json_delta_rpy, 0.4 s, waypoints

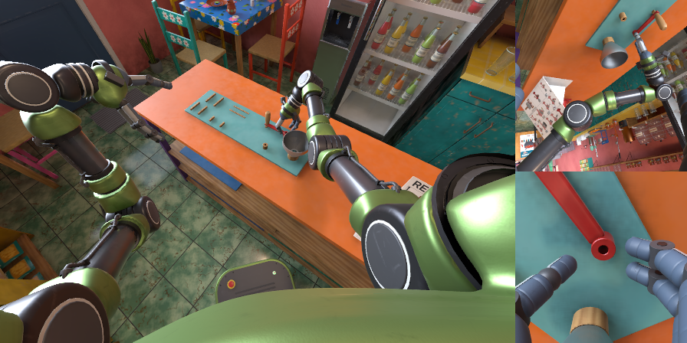R 700 -298 62, 0 0 -100, 21 -98 0, 41, tips 0 -29 145, 12 28 147, -12 29 146. L 539 133 416, 6 -62 -78, 91 -28 29, 126, tips 0 75 145, 12 -74 147, -12 -74 146. Base. Camera 101 -16 782, 49 -12 -87, -23 -97 0

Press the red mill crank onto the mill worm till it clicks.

{"right": {"position": {"x": 2.4, "y": 0.2, "z": -24.4}, "grip": 0.20, "thumb": {"thumb_x": 0.0, "thumb_y": 8.7, "thumb_z": 0.0}, "index": {"index_x": 0.0, "index_y": -8.6, "index_z": 0.0}, "middle": {"middle_x": 0.0, "middle_y": -6.9, "middle_z": 0.0}}, "left": {"position": {"x": -0.1, "y": 0.0, "z": 0.1}, "thumb": {"thumb_x": 0.0, "thumb_y": -0.1, "thumb_z": 0.0}, "index": {"index_x": 0.0, "index_y": 0.6, "index_z": 0.0}, "middle": {"middle_x": 0.0, "middle_y": 0.1, "middle_z": 0.1}}, "base": {"forward": 0.1, "left": 0.1, "turn_left": 0.0}}
